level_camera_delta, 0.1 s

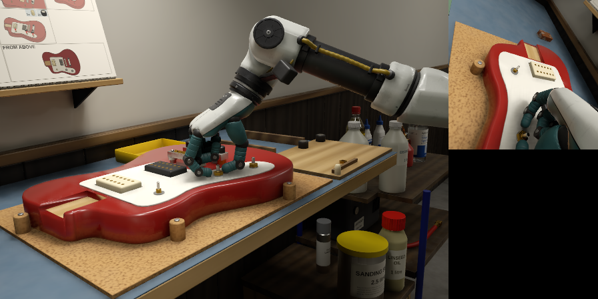R -20 207 663, 0 100 0, -97 0 -23, 8, tips 16 31 106, 21 63 108, 7 45 69, -10 40 63, -21 40 57. Base. Camera 258, -1 24 97, 100 4 0

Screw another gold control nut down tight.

R500500500500500500496t490503500i508496500m500500500r500500500l500500500 B500500500
